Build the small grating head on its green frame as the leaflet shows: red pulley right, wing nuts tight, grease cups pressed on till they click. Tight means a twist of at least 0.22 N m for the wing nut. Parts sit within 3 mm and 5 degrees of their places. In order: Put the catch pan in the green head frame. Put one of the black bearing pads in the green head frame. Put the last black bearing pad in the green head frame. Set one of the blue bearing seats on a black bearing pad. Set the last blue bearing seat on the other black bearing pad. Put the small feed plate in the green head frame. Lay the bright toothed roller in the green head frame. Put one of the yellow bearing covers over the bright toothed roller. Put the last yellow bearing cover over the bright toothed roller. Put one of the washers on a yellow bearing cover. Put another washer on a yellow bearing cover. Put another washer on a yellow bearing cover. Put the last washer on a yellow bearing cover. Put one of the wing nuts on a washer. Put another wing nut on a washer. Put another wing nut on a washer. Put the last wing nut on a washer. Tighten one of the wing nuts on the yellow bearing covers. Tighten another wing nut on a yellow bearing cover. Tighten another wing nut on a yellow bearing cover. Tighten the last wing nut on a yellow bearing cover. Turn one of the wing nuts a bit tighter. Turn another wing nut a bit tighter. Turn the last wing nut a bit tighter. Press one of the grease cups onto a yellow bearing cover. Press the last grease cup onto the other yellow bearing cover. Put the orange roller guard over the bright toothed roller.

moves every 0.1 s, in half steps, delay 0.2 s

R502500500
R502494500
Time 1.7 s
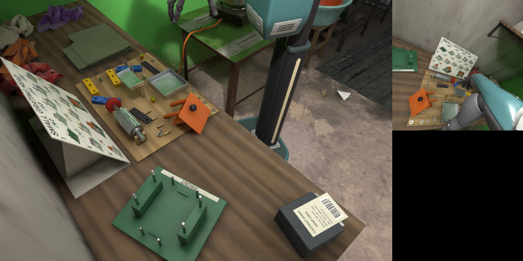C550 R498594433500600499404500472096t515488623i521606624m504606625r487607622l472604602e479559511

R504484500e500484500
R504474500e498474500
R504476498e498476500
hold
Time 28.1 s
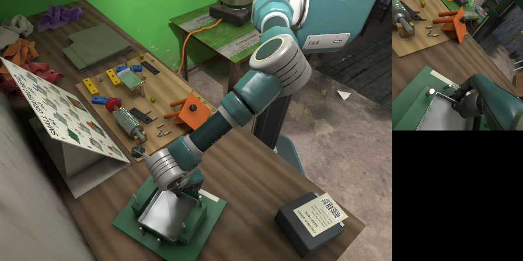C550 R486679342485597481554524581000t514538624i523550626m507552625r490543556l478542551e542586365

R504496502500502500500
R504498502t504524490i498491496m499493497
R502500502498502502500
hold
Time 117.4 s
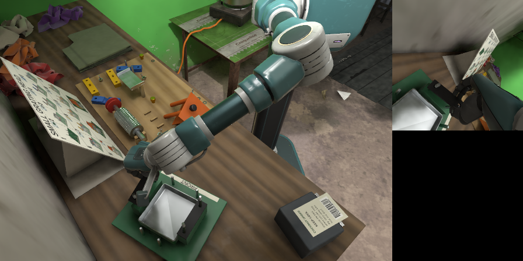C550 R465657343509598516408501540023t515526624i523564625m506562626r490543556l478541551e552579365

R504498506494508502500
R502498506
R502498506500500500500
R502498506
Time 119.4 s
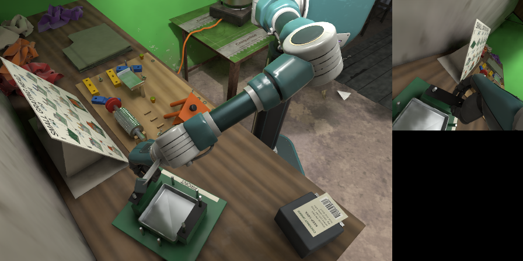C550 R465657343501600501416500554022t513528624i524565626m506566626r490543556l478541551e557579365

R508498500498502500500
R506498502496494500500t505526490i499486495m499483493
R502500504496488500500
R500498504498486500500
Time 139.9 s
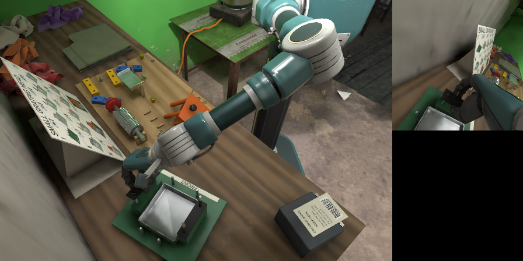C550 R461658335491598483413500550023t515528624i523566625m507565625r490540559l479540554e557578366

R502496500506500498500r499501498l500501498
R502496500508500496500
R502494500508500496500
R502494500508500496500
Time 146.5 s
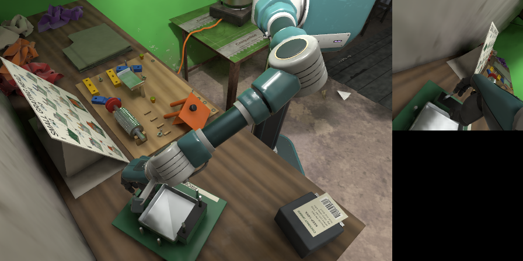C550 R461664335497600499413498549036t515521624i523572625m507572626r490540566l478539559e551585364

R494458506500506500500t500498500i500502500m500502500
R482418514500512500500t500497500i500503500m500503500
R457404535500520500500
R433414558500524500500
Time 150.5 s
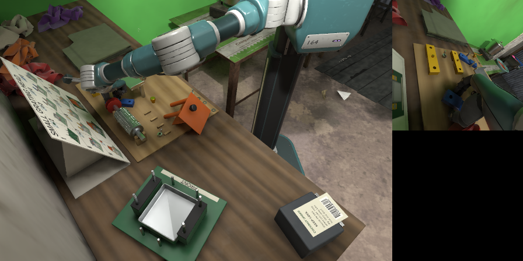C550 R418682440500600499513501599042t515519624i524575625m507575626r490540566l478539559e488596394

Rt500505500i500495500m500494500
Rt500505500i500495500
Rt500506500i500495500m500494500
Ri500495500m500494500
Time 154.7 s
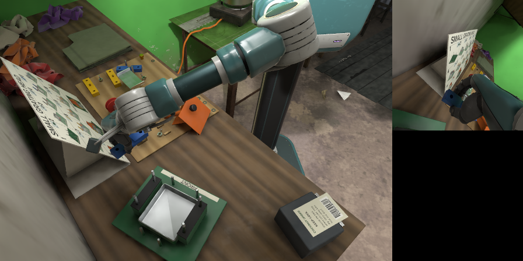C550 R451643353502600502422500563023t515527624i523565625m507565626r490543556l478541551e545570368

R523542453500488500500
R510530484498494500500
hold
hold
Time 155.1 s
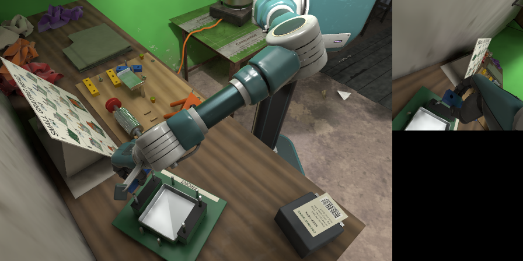C550 R459649334502600503414500550023t515527624i523565625m507565626r490543556l478541551e548577366

hold
R502498502
R500504500504500502500
R500508500506500504500
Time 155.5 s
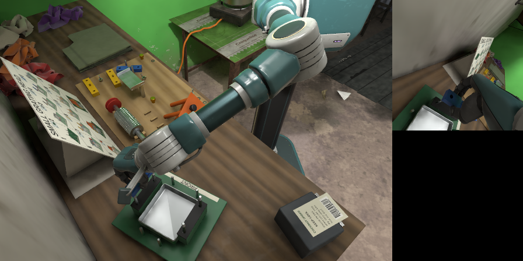C550 R460650334502600502413501549023t515527624i523565625m507565626r490543556l478541551e548577366

R502508502506500504500
R504506502
R502506502
R502506502
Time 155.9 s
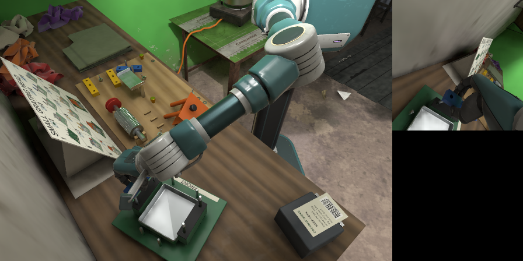C550 R460652334500600506413497549023t515527624i523565625m507565626r490543556l478541551e548580365

R502506504
R502504504
R502504502
R502504502
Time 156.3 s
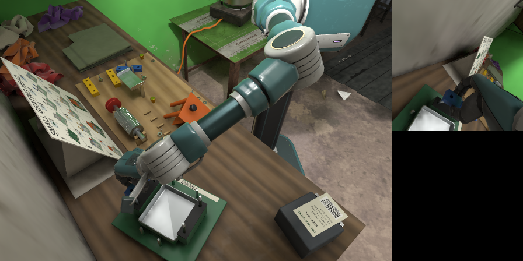C550 R460654334500600506413497549023t515527624i523565625m507565626r490543556l478541551e548581365

R502504502
R502504504
R502506504
R502508504
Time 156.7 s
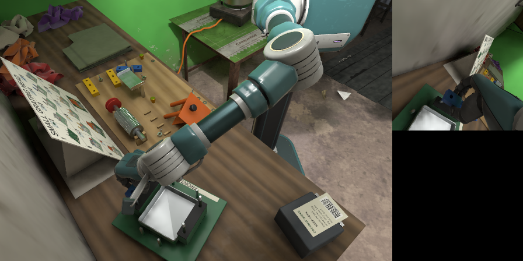C550 R460655333500600506413497549023t515527624i523565625m507565626r490543556l478541551e548582365

R502510502
R502510502
R502508502
R502508502
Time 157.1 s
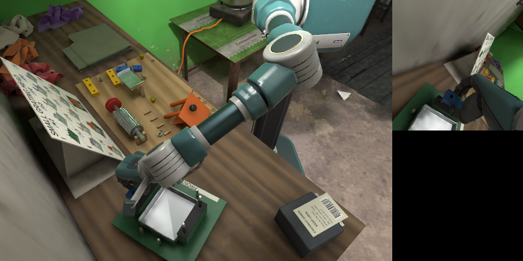C550 R460657333500600506413497549023t515527624i523565625m507565626r490543556l478541551e548584365

R502508504
R502510504
R502510502
R502510502
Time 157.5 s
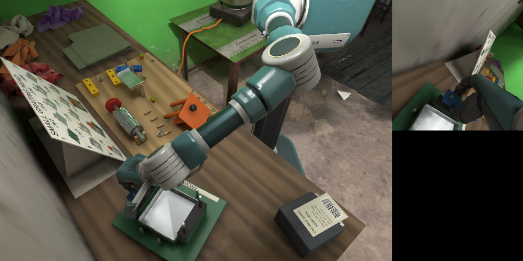C550 R460660334500600506413497549023t515527624i523565625m507565626r490543556l478541551e548585364

R502498502
hold
hold
hold
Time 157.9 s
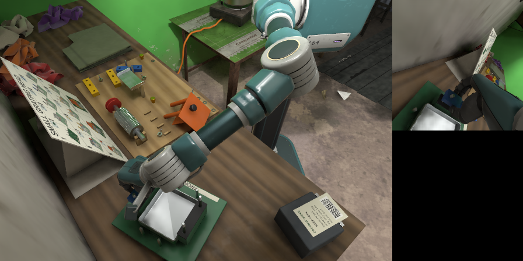C550 R460661333500600506413497549023t515527624i523565625m507565626r490543556l478541551e547586364

hold
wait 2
R502494502
R502492502
hold
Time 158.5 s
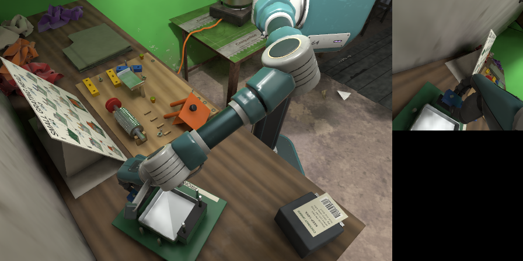C550 R460660333500600506413497549023t515527624i523565625m507565626r490543556l478541551e548585364

hold
hold
hold
R502502504
R502506504500500502500
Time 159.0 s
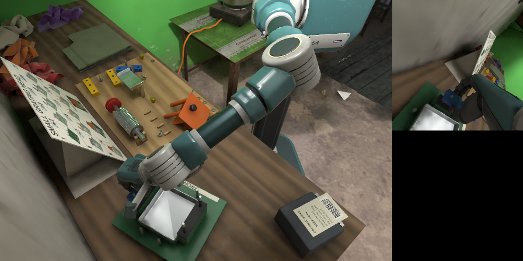C550 R460660333500600506413497549023t515527624i523565625m507565626r490543556l478541551e548585364

R502510504
R502510504
R502508502
R502508502
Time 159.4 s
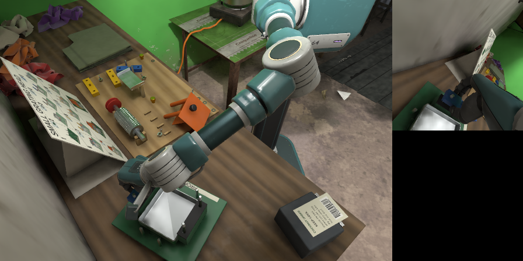C550 R460662334499600506413496549023t515527624i523565625m507565626r490543556l478541551e548586364

R502510502
R502510502
R502508504
R502508504
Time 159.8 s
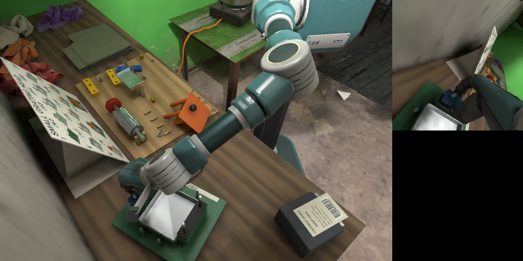C550 R460664333499600506413496549023t515527624i523565625m507565626r490543556l478541551e548588364

R502508502t501518495m499489495
R502504502
R502502502
R502502502
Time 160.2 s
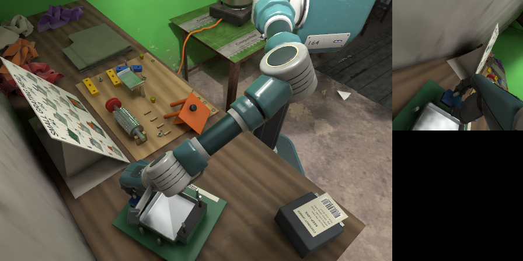C550 R460667334499600506413496549023t515527624i523565625m506565626r490543556l478541551e547589364

R502502502
R502502504
R502502504
R502502502
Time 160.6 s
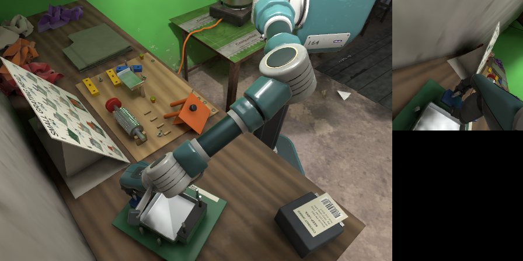C550 R460667333499600506413496549023t515527624i523565625m506564626r490543556l478541551e547590364

hold
hold
R502502502t500510498i500495499m500494498
Rt500501500i500499500m500499500
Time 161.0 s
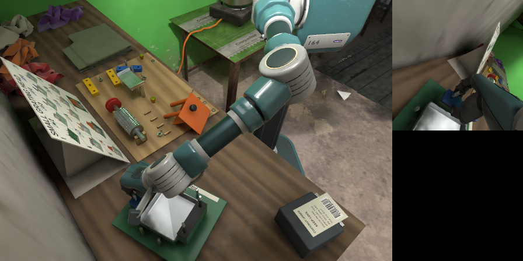C550 R460668334499600506413496549023t515527624i523565625m506564626r490543556l478541551e547591364

Rt500499500i500501500m500501500
Rt500499500i500502500m500502500
Rt500498500i500502500m500502500
Rt500498500i500503500m500502500
Rt500494500i500506500m500507500r500499502l500499502
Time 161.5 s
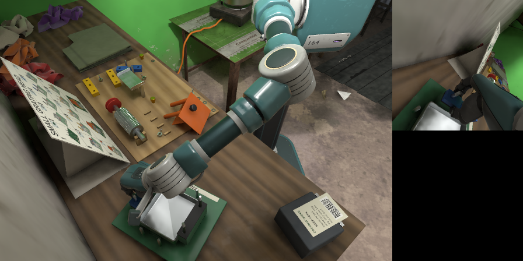C550 R460668333499600506413496549027t515525625i523566625m506566626r490543556l478541551e547591364

Rt500496500m500506499r500498506l501498505
Rr500499505l500499504
Rr500499503
R502494502r501498504l500500502
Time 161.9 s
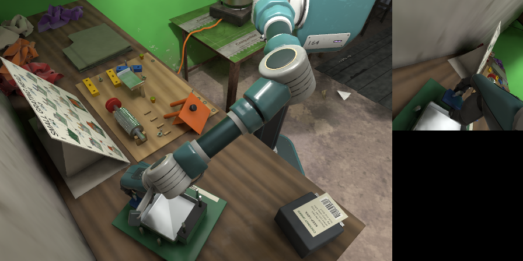C550 R460668333499600506413496549037t515521625i524572626m506572626r490542558l478540553e547591364

R502486504
R502472504r500499503
R502454502r500500502l501500502
R502454502l501499503
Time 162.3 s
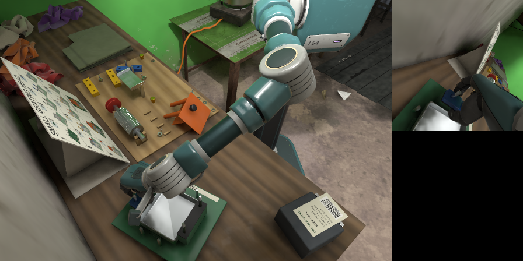C550 R460667334499600506413496549038t515520624i524573626m506573625r490539563l478540556e547590364

R504474504r500501501
Rr500501501
hold
hold
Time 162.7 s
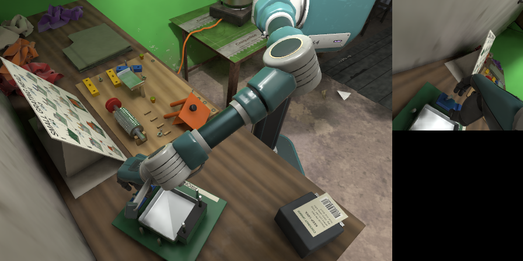C550 R460660334499600506413496549039t515520624i524573626m506573625r490539565l479539559e548585364

R498464518498504500500t500498500i500502500m500502500
R495432540498508500500
R488428578498512500500i500502500
R483446614500516500500
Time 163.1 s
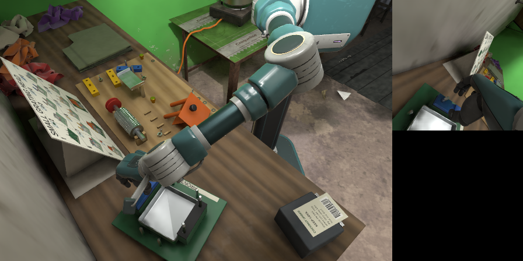C550 R459655336499600505414497551040t515519624i524574626m506574625r490540566l479539560e549583365

R479462633500518500500
R479474637500520500500
R479484637498522500500
R479488637498522502500
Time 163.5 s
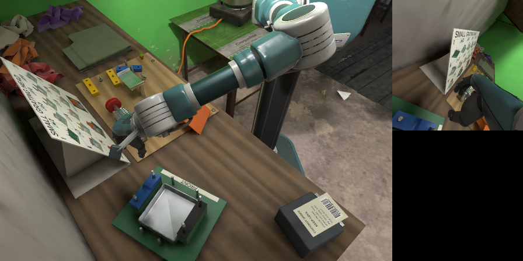C550 R455645360500600505421497561042t515518624i524575626m506575625r490540566l479539560e551571367

R480492639500524502500
R480494639500524500500
R480496639500524500500
R480498639500526502500
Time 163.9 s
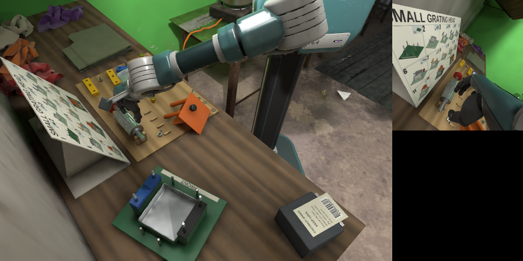C550 R450643389501600503432498574042t515518624i524575626m506575625r490540566l479539560e546563371

R482500639500526502500
R481502637500526502500
R479504637500526502500
R479506637498526502500
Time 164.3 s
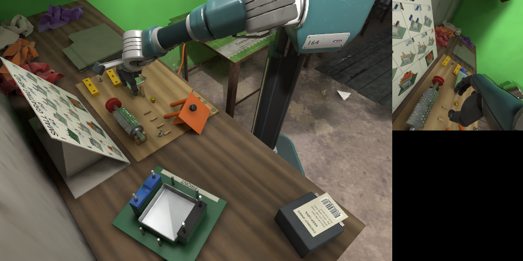C550 R445643419501600502447498585042t515518624i524575626m506575625r490540566l479539560e532558376

R480508639498524502500
R480512639500524502500e407510552
R481518635500524502500e407520556
R481524633500524502500e408524566
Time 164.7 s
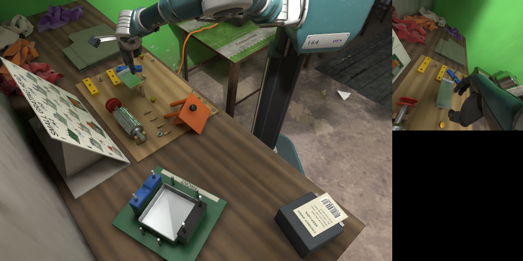C550 R440645448500600501464499593042t515518624i524575626m506575625r490540566l479539560e514555386

R481534631500522502500e408532574
R481548627500520502500e412544578
R485572608500518502500e418562574
R488592586500516502500
